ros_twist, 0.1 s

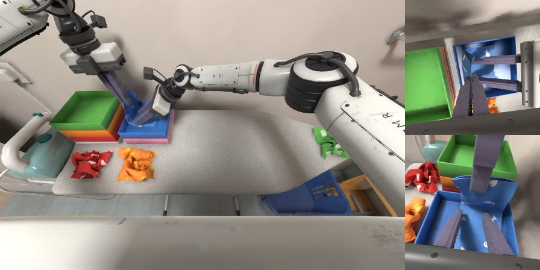R 504 244 948, 0 77 -64, 100 0 0, 44. L 503 264 1028, 0 -9 -100, 0 -100 9, 3. Base. Head 0 55. Camera 142 0 1341, 57 0 -82, 0 -100 0

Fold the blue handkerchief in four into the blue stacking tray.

right_twist: {linear: {x: 0.024, y: 0.024, z: 0.010}, angular: {x: 0.00, y: -0.01, z: -0.12}}
right_gripper: {position: 0.044}
left_twist: {linear: {x: 0.000, y: 0.000, z: 0.000}, angular: {x: 0.00, y: 0.00, z: 0.00}}
left_gripper: {position: 0.006}
cmd_vel: {linear: {x: 0.000, y: 0.000}, angular: {z: 0.00}}
head: {pan: 0.00, tilt: 0.00}
